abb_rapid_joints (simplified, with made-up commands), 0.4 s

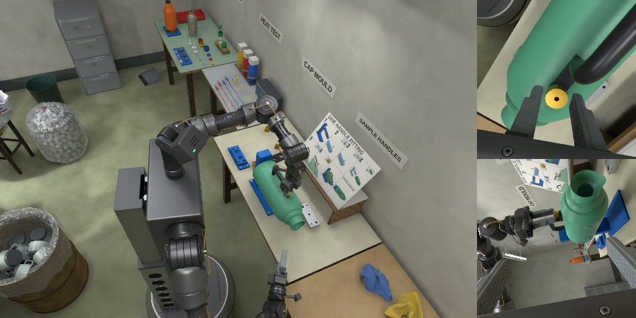R joints 3 47 -25 107 -29 28 -55, 443 -186 238, 36 93 0, 0 0 -100, 110. L joints 100 15 -113 91 -70 9 115, 545 129 261, 0 0 -100, 78 63 0, 32. Torso joints 843. Base. Camera 145 -686 1505, 12 64 -76, 99 -15 3
T_ROB_R: MoveAbsJ [2.9,47.4,-25.2,106.7,-29.1,28.4,-55.0], v10, fine, tool0;
T_ROB_R: g_MoveTo 110.0;
T_ROB_L: MoveAbsJ [99.8,14.6,-112.6,91.4,-69.7,8.8,115.4], v10, fine, tool0;
T_ROB_L: g_MoveTo 32.3;
Set_torso [843.1];
Set_base [0.0,0.0,0.0];

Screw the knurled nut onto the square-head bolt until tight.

T_ROB_L: MoveAbsJ [98.4,14.5,-111.9,90.7,-70.2,7.7,154.8], v30, fine, tool0;
